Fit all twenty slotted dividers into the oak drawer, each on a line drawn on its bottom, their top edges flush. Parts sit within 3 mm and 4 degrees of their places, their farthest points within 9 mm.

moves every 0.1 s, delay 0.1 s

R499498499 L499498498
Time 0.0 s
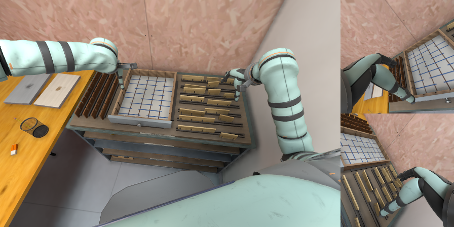C557 R558605349500600500472500596081t513490603i518589604m503590605e595609280 L450608366500600500528500404081t513510603i518411604m503411605e408537293

R499497499500498500500 L496498498500502500500t500494501i500506501m500506500
R499495500500496500500 L492496497500504500500t500489501i500511501m500512500
R499494503500492500500 L483495494500509500500t500489501i500513501m500512500
R498494506501487500500 L472495491500515500500t500488500i500511500m500512500
R497494508501483500500 L462495490500520499500t500489500i500511500m500512500
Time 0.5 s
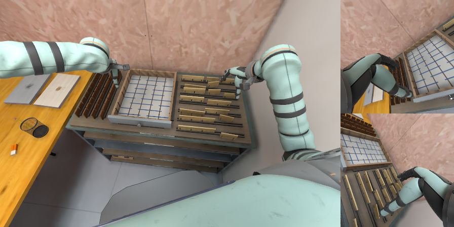C557 R557604351500600500460500592081t513490603i518589604m503590605e596607283 L443607364499600500514500401061t513498605i518425606m503424605e399537288

R496494509500482500500e498495513 L456495488500524499500t500488500i500510500m500512500
R497495508500484500500e497496512 L454496487500525500500t500488500i500511500m500512500
R498496506500487500500e498496509 L454497487500525500500t500489500i500510500m500510500
R499497504500490500500e499497507 L457496488500524500500t500492500i500506500m500505500
R500498502500494500500 L461496490500523500500t500497500i500504500m500504500
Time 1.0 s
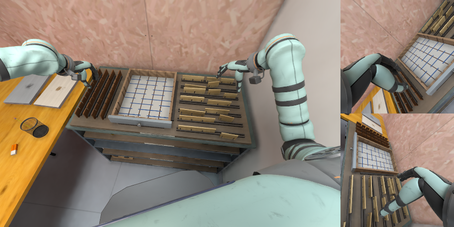C557 R556602356500600500438500578081t513490603i518589604m503590605e596605288 L422605359500600500473500404031t513483605i518440606m503440605e385537275

R501498500501497500500 L468498491500520500500t500498499i500504499
L475497492501515500500t501490498i500508498m500505499
R500499499500500500500 L482498494500511500500t500499500i500500499m500501500
L488499495500508500500i500498501m500499500
L493499497500505501500i500496501
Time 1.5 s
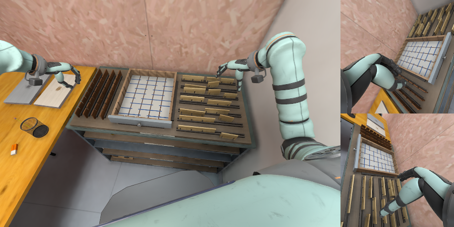C557 R556602356500600500434500575081t513490603i518589604m503590605e596604289 L407605355501600500446501416020t513476604i518445604m504444605e379544267

hold
L500498499500500500500
hold
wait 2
R500498498
R500497498 L500498498
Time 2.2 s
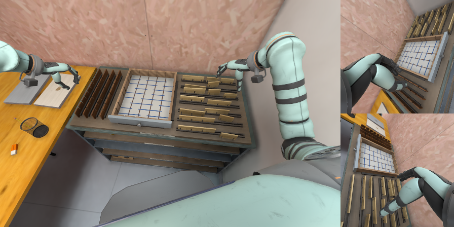C557 R556602356500600500434500576081t513490603i518589604m503590605e596604289 L406605355500600500444500417025t513479605i518442605m503442605e378545266

R500497498
L500498498
hold
hold
B501501499
B505507492
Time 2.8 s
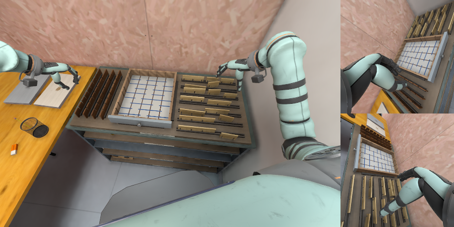C557 R556602356500600500434500576081t513490603i518589604m503590605e596604289 L405604354500600500444500417025t513479605i518442605m503442605e378544266

B511516481
B519527468
B527536457
B532543449
B535547444
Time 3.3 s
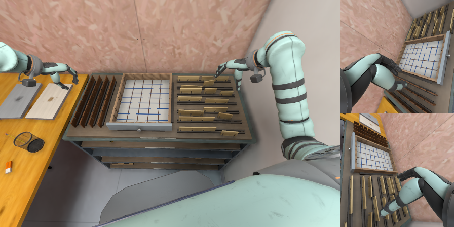C557 R555602356500600500434500576081t513490603i518589604m503590605e595604290 L404604355500600501444501417025t513479605i518442605m503442605e376545267

B537548441
B537547441
L505497500 B534544446
B529539453
B523531462
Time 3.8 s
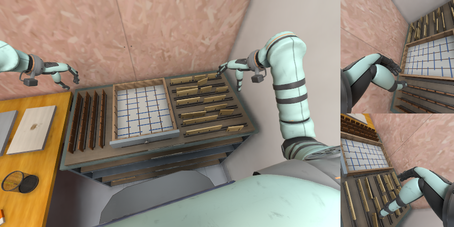C557 R557602356500600500434500576081t513490603i518589604m503590605e599604289 L406605354501600500444501417025t513479605i518442605m503442605e382545263

B516522473
B508512486
hold
L506496497500500501500
hold
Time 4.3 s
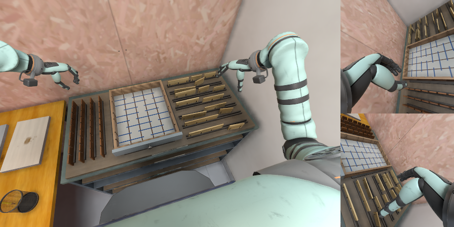C557 R557602355500600500435500576081t513490603i518589604m503590605e598604288 L406604354500600500444500417025t513479605i518442605m503442605e379544266

hold
hold
hold
hold
hold
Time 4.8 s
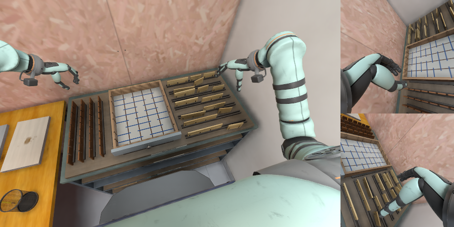C557 R556602356500600500434500576081t513490603i518589604m503590605e597604288 L406605354500600500444500417025t513479605i518442605m503442605e379544266

hold
hold
R501500499e506497500 L501500499
R500505500e519492499 L500505500e500515500
R499511500e526492498 L500511499e499525499
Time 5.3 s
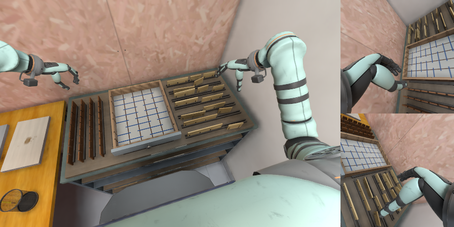C557 R556602356500600500434500576081t513490603i518589604m503590605e597603289 L405604355500600500444500417025t513479605i518442605m503442605e378544266

R500516499e526496498 L499517499e499530499
R500519498e524499498 L500520499e499532500
R500524498e521501498 L500524499e499534500
R501523499e516504499 L501523499e499532501
R501521499e512506500 L501521499500500500500e499529501
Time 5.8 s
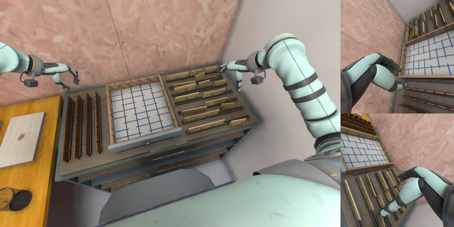C558 R557604354500600500434500576081t513490603i518589604m503590605e613590285 L406606353500600500444500417025t513479605i518442605m503442605e377552264

R500520499e511506501 L500520499e499527501
R499519499e509507502 L499519499e498526501
R500519499500500500500e508507502 L500519498e498526501
R500517499e508507502 L500518498e498524501
R500517499e507507502 L500518499e498524502
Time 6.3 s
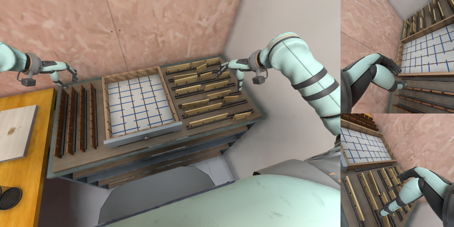C559 R558603352500600500434500576081t513490603i518589604m503590605e619582282 L407606350500600500444500417025t513479605i518442605m503442605e377554261

R500517499e507507502 L500518499e498523502
R500518499e506507502 L500517499e498523502
R500518499e506507502 L500517499e498523502
R500517499e506506502 L500517499e497523502
R500517498e506505502 L500518499e497524502
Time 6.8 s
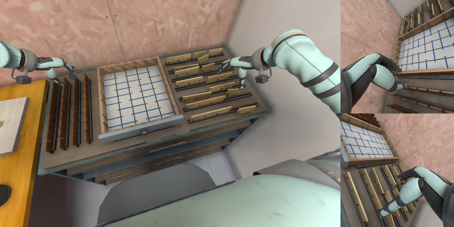C561 R559603348500600500435500576081t513490603i518589604m503590605e623574279 L408605347500600500444500417025t513479605i518442605m503442605e377554258

R501518498e506504502 L500519498e497525502
R500518499e506503503 L500518498e497525502
R500517499e505500503 L500516499e497524502
R500513499e505497503 L500512499e497521502
R500507498e505492503 L500507498e497517501
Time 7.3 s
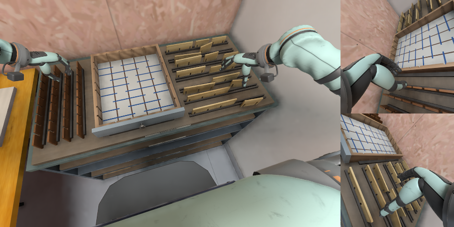C563 R560600343500600500435500576081t513490603i518589604m503590605e629562275 L410603341500600500444500417025t513479605i518442605m503442605e376556253

Re503488502 Le498511501
L500498499
hold
hold
hold
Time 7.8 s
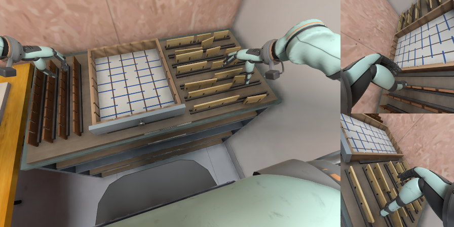C564 R561598341500600500435500576081t513490603i518589604m503590605e630556274 L410600340500600500444500417025t513479605i518442605m503442605e375555252

L500502498500502500500
L500504497500505500500
L500508495500510500500
L500511492500515500500
L501514491500518500500
